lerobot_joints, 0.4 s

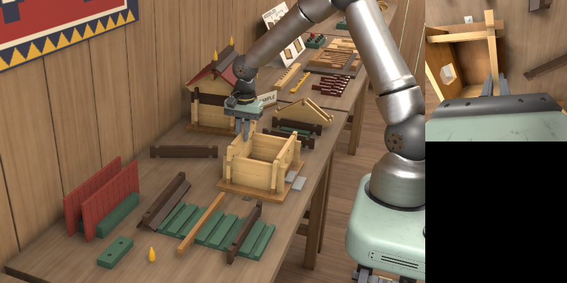R joints 34 32 22 108 -17 43 -92, 510 -141 128, 0 0 -100, 100 -1 0, 11. Torso joints 532. Base. Camera 78 1155 787, 34 -83 -45, -92 -38 1
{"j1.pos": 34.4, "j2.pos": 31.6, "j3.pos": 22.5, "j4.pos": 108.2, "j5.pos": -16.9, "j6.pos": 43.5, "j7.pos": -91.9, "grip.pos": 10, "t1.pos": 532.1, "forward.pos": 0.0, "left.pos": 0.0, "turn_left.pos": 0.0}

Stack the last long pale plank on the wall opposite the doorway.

{"j1.pos": 33.8, "j2.pos": 33.2, "j3.pos": 21.7, "j4.pos": 108.6, "j5.pos": -17.8, "j6.pos": 41.5, "j7.pos": -91.2, "grip.pos": 0, "t1.pos": 532.1, "forward.pos": 0.0, "left.pos": 0.0, "turn_left.pos": 0.0}
